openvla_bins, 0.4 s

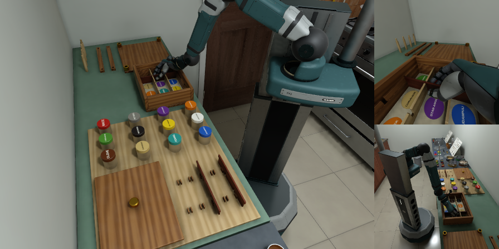R -157 -254 1299, -65 67 37, -29 -67 69, 15, tips 15 32 124, 24 62 126, 7 62 126. Base. Camera 767, 1 -72 -70

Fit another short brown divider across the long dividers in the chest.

128 110 111 128 128 128 40 128 128 128 128 128 128 128 128 128 128 128 128
